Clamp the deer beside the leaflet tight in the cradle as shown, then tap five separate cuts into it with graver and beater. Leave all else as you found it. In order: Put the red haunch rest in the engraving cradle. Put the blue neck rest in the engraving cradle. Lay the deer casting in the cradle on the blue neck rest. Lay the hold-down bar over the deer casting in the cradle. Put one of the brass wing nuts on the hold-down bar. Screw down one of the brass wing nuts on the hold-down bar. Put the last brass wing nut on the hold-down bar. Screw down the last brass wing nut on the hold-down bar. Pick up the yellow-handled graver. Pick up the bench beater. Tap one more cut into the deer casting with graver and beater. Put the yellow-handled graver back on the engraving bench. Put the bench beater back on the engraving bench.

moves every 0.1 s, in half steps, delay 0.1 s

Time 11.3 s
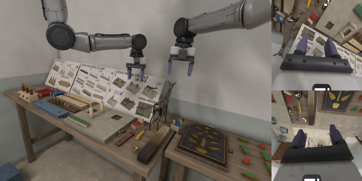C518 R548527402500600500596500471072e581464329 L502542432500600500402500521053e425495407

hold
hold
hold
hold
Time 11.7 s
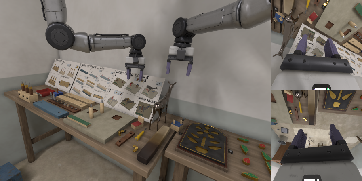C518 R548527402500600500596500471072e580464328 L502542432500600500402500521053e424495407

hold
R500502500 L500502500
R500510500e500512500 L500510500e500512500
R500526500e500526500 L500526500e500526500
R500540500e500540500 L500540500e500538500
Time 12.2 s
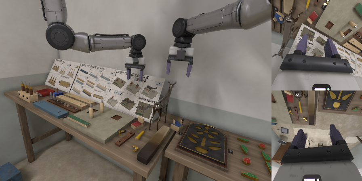C518 R548529402500600500596500471072e580467329 L502544432500600500402500521053e424498407

R500550500e498544500 L500550500e500542500
R500554500e498546502 L500552500e500544498
R500548500e500544500 L500548500e500544498
R500544500e500544500 L500546500e500544500
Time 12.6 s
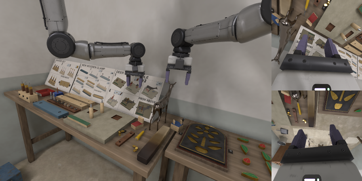C518 R548539402500600500596500471072e580476329 L502554432500600500402500521053e424507407

R500542500e500544500 L500544500e500544500
R500542500e500544500 L500540500e500544500
R500542500e500542500 L500540500e500544500
R500544500e500542500 L500544500e500542500
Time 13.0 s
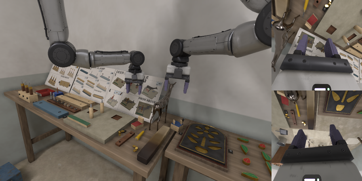C518 R548548402500600500596500471072e580486329 L502563432500600500402500521053e424516407

R500542500e500542500 L500542500e500542500
R500538500e500542500 L500540500e500542502
R500530500e502540498 L500530500e500542502
R500518500e504526498 L500518500e500530502
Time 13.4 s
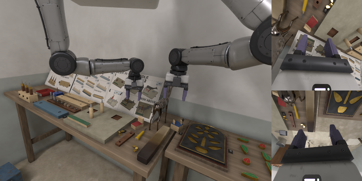C518 R548557402500600500596500471072e580494329 L502572432500600500402500521053e424525407

hold
hold
hold
hold
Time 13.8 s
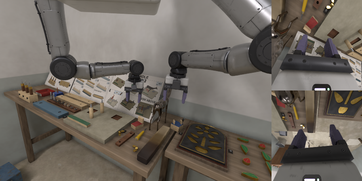C518 R548558402500600500596500471072e580495329 L502573432500600500402500521053e424526407

L500502500500502500500
R500500500 L502516498500510500500
L504534496500524500500
L509550495500548500500
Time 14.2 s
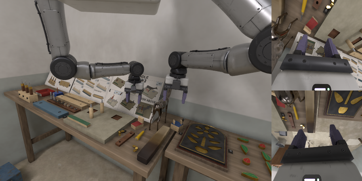C518 R548558402500600500596500471072e580495329 L503577431500600500404500529053e424526408

L509560495500566500500
L509566495500570500500
L507568495500562500500
L507554495500542500500
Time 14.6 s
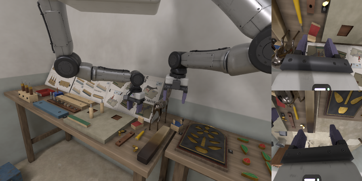C518 R548558402500600500596500471072e580495329 L504590430500600500428500569053e427525416

L504538496500520500500
L502520498500508498500
L500510500
L500504500
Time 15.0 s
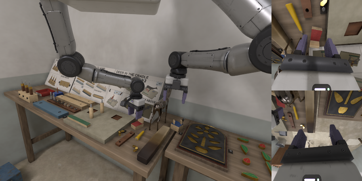C518 R548558402500600500596500471072e580495329 L505596430500600500435500576053e428524416

hold
hold
hold
hold
L509518509
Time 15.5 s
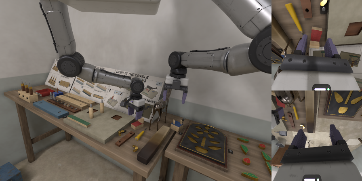C518 R548558402500600500596500471072e580495329 L505596430500600500435500576053e428524416

L518538516
L524552519500502500500
L519556514
L509552507
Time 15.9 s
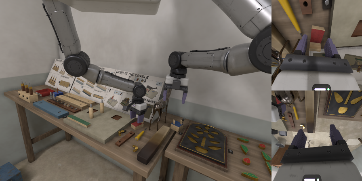C518 R548558402500600500596500471072e580495329 L509606433500600500435500576053e438523417

L502542502
L500524500
hold
hold
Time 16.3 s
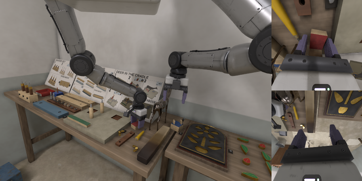C518 R548558402500600500596500471072e580495329 L510611433500600500435500576053e442522417

L498500500500500500460
L498500500500500500460
L500500500500500500460
L500500500500500500460
L500500500500500500460
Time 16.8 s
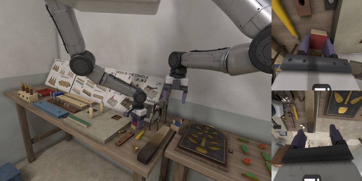C518 R548558402500600500596500471072e580495329 L509611433500600500435500576040e441522417

hold
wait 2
L500480500
L498460500e473502511
L489450505500496500500e460504514
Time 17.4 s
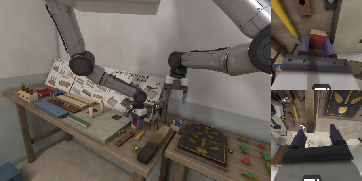C518 R548558402500600500596500471072e580495329 L509607433500600500435500576039e439523417

L476446514500494500500
L453438525500490500500
L430432535500488500500
L415434541500486500500
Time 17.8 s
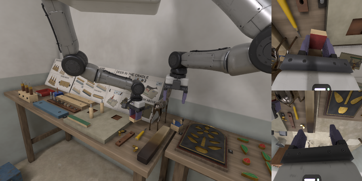C518 R548558402500600500596500471072e580495329 L503596436501600500431500573039e424524420

L409438543502486500500
L405444544502486498500
L399450544500486498500
L395458545500486500500e402474512
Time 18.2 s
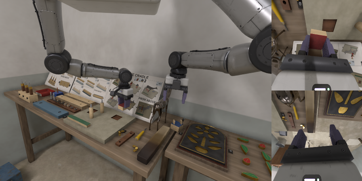C518 R548558402500600500596500471072e580495329 L483584445502600501425500566039e403521422

L393466545500486500500e406470512
L390476547500486500500e409466506
L389486544500488502500e413464501
L389502540500492502500e422462500
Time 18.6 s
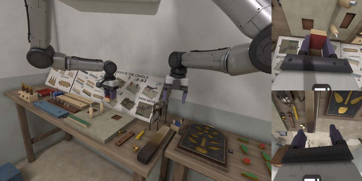C518 R548558402500600500596501471072e580495329 L458577456501600501418500557039e384514423

L393518539498494500500
L406538534498494500500
L425554526
L452564515500498502500
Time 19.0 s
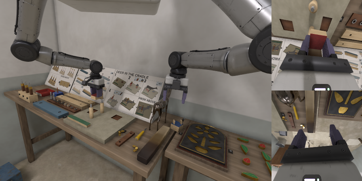C518 R548558402500600500596500471072e580495329 L438584463501600500416501554039e373509422

L473564507
L490554503
L498540500
L500522500
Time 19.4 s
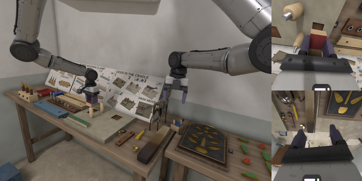C518 R548558402500600500596500471072e580495329 L435595464500600500416500554039e376511422

L500510500
hold
hold
hold
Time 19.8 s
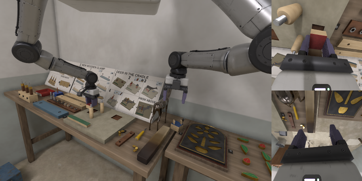C518 R548558402500600500596500471072e580495329 L435597464500600500416500554039e377511422

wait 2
L500516502
L500530502
L502534502
L500526502502500500500
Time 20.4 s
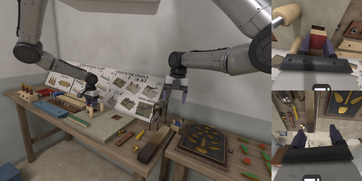C518 R548558402500600500596500471072e580495329 L435601464500600500416500554039e380513422

L498522502
L498520500
L500520498
L500520500
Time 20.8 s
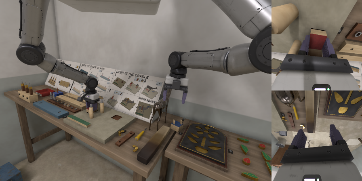C518 R548558402500600500596500471072e580495329 L435606464500600501415500553039e382514422

L500512500
L500504500
hold
hold
L500504500500500500512
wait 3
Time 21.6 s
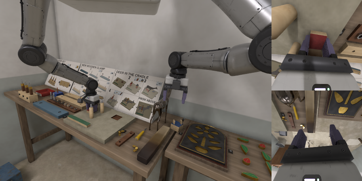C518 R548558402500600500596500471072e580495329 L435607464500600501416500554039e383514422

hold
hold
hold
hold
R505508507500496500493 L500486500
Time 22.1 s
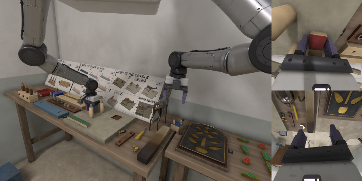C518 R548558402500600500596500471072e580495329 L435608464500600501416500554051e383514422

R516520518500492500500 L500464500
R529538533500478500500 L498448502500504500539
R541556547500458500500 L494448501500512500500
R548564555500440500500 L483444504498528500500
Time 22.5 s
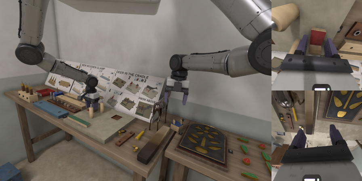C518 R553566408500600500599500487065e587498337 L434599464500600501418500557054e378511422

R548564555500426500500 L463430508496550500500e439450528
R545566553500420500500 L444418512496568500500e426432534
R545570553500418500500 L432414513496582500500e422422534
R547572551500426500500 L432416513498590500500
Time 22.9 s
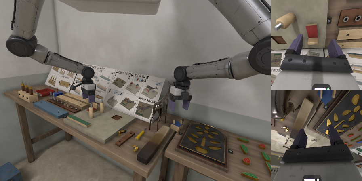C518 R562578418500600500594500535065e599499355 L426585466500600499444501583085e363499428

R547572551500440500500 L432418513498592500500
R538562542500460500500 L432422513498588500500
R525544531500478500500 L432426513500580498500
R514526518500490500500 L441436510502562498500
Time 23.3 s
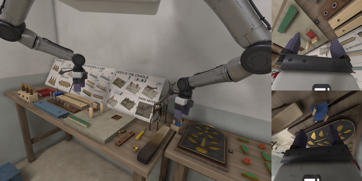C518 R572593429500600500573500569065e601501367 L410566469500600498512502599090e350482430

R507512507 L453454505502538498500
R504504502500498500500 L474474503502518500500
L490490501
hold
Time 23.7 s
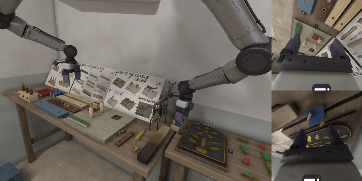C518 R572595430500600500571500570065e600502369 L404560470500600500530500596090e345474429

L500500500500500500500
R500502500
hold
hold
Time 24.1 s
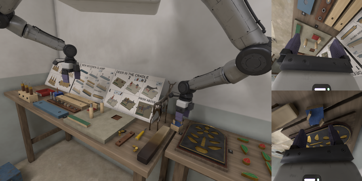C518 R572595430500600500571500570065e600502369 L404559470500600500530500595090e345474429

hold
R491518509
R484538518
R480552520
R484556516
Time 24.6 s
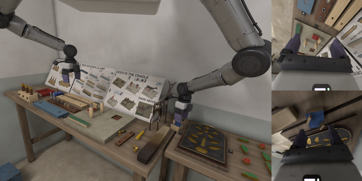C518 R570600432500600500571500570065e595507372 L404559470500600500530500595090e345474429

R491552507
R496542504
R500524500
hold
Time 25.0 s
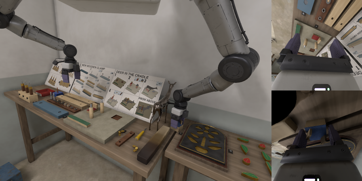C518 R569611434500600500571500570065e590511376 L404559470500600500530500595090e345474429

hold
R500500500502500500460
R500500500500500500460
R500500500500500500460
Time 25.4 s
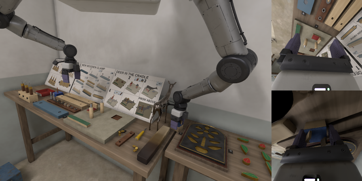C518 R569611434500600500571500570065e590511375 L404560470500600500530500595090e345474429

R500500502500500500460
R500500500500500500460
R500500500500500500490
R500500500500500500490
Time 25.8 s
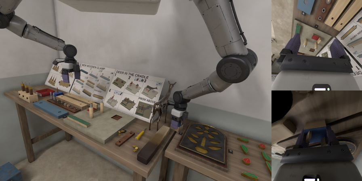C518 R569611434500600500571500570051e590511375 L404560470500600500530500595090e345474429

R500500500500500500490
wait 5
R498474498
R498446496
R501424494
R496412496
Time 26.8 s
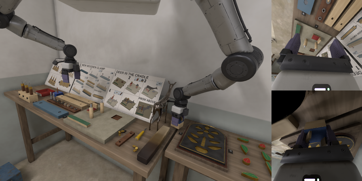C518 R569601433500600500571500570051e595507372 L404560470500600500530500595090e345474429

R487396491500496500500
R478386484500490500500
R460386478500482502500
R442392474500474502500e526470487
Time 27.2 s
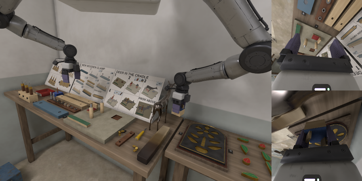C518 R564578430500600501566500575051e605498368 L404560470500600500530500595090e345474429

R419406471500460502500
R400424473500446502500
R387450484500430502500
R382474495500416500500
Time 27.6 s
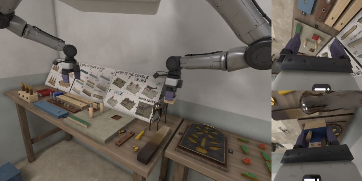C518 R545562425499600501534500594051e604499370 L404560470500600500530500595090e345474429

R381500507502410500500
R381518518502408500500
R385538526500412500500
R388548534500418500500
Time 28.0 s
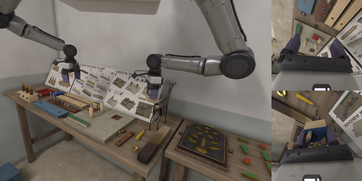C518 R517567429499600500463499593051e590512386 L404560470500600500530500595090e345474429

R393558539500428500500
R397564543500438500500
R400570548500450500500
R404570550500458500500
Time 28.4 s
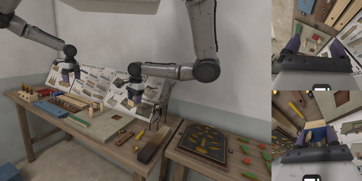C518 R498579437500600500430500572051e571519403 L404560470500600500530500595090e345474429

R410570551500466500500
R416568547500474500500
R434554537500482500500
R455538525500488500500
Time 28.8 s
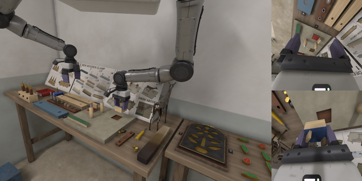C518 R481593447501600500417501555051e551521414 L403559470500600500530500595090e345474429

R478522514
R491510507500498502500
hold
R500500500
